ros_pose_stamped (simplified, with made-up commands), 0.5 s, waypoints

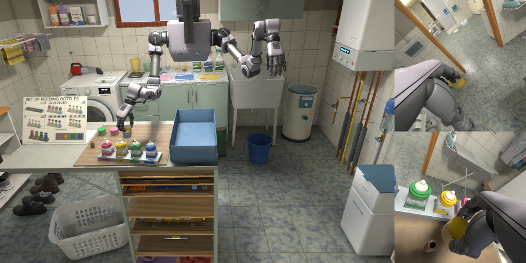R 548 -363 144, -1 0 -100, 82 -57 0, 43, tips 14 18 124, 23 76 125, 5 76 125, -12 42 56, -28 40 51. L 593 425 471, 0 0 -100, -100 0 0, 96, tips 15 12 123, 26 -105 124, 5 -106 125, -16 -106 122, -40 -102 103. Base. Camera 1954 79 851, -88 -2 -47, -1 100 -3
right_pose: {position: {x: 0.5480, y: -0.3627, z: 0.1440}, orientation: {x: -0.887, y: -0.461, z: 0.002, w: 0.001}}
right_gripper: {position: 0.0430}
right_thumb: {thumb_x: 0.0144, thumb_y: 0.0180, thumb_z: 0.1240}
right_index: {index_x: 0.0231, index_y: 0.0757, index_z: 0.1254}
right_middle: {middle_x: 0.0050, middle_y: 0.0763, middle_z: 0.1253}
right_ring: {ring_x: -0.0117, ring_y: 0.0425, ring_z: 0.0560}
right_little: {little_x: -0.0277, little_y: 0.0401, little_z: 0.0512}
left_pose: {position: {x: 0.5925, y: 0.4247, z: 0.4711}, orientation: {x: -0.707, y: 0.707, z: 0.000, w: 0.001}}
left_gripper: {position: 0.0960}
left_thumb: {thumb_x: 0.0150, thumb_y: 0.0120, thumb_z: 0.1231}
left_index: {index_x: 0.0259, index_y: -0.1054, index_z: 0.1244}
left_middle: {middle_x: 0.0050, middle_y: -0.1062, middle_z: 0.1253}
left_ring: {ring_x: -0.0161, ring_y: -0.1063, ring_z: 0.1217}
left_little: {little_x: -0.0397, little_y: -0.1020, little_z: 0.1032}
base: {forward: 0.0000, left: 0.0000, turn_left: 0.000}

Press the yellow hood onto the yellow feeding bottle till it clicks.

right_pose: {position: {x: 0.6558, y: -0.3780, z: 0.1924}, orientation: {x: -0.887, y: -0.461, z: 0.001, w: -0.001}}
right_gripper: {position: 0.0281}
right_thumb: {thumb_x: 0.0185, thumb_y: 0.0523, thumb_z: 0.1139}
right_index: {index_x: 0.0212, index_y: 0.0571, index_z: 0.1214}
right_middle: {middle_x: 0.0050, middle_y: 0.0581, middle_z: 0.1195}
right_ring: {ring_x: -0.0117, ring_y: 0.0428, ring_z: 0.0556}
right_little: {little_x: -0.0274, little_y: 0.0397, little_z: 0.0516}
left_pose: {position: {x: 0.5926, y: 0.4248, z: 0.4712}, orientation: {x: -0.707, y: 0.707, z: 0.000, w: 0.000}}
left_thumb: {thumb_x: 0.0150, thumb_y: 0.0119, thumb_z: 0.1231}
base: {forward: 0.0000, left: 0.0001, turn_left: 0.000}
